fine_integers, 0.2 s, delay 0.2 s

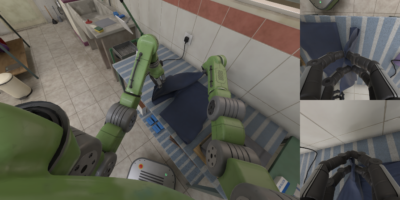R 848 -210 970, 68 -11 -72, -56 -72 -42, 0, tips 18 -2 146, 18 6 148, -18 15 145, -18 -2 146. L 557 96 1045, 15 -20 -97, 61 79 -7, 0, tips 18 -3 144, 18 -19 144, -18 -3 146, -18 11 146. Base. Camera 103 19 1545, 53 15 -83, 27 -96 0
84850,-21024,96987,-25350,10858,-10678,0,1813,-237,14647,1842,646,14792,-1842,1466,14537,-1842,-203,14586,55748,9551,104483,9369,27732,-2105,0,1824,-326,14410,1842,-1903,14432,-1842,-320,14587,-1842,1071,14626,0,0,0

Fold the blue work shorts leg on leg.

84640,-21294,96832,-25335,10862,-10677,0,1819,2770,12548,1842,-3831,11233,-1842,-2649,11907,-1842,3609,11408,55267,8946,104372,9372,27766,-2145,0,1831,-2678,12646,1842,1849,12333,-1842,3689,11362,-1842,-3117,11587,-8,-10,0
